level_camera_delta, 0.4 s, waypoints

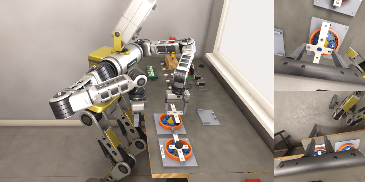R 18 611 778, 0 100 0, -11 0 99, 30. L 228 693 972, 1 100 0, -100 1 -5, 85. Base. Camera 773, 2 51 86, 100 -4 0

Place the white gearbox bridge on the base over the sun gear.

R500500500 L481514493499500500490 B500500500
